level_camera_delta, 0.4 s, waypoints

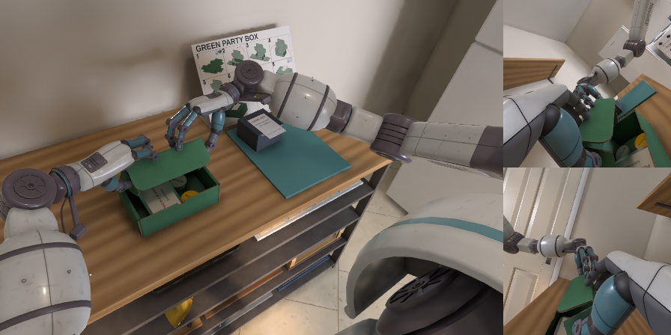R -101 603 663, -29 78 -56, -73 -56 -40, 72, tips 22 14 153, 31 104 154, 5 107 153. L -218 600 565, 23 76 60, -58 61 -55, 67, tips 21 -13 153, 30 -102 154, 6 -100 154. Base. Camera 1650, 7 71 70, 100 -9 0

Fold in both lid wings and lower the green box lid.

R522533486511472492483t499503500i498496500m501497501 L505532478492530509497t500498500i499501500m500500500 B500500500
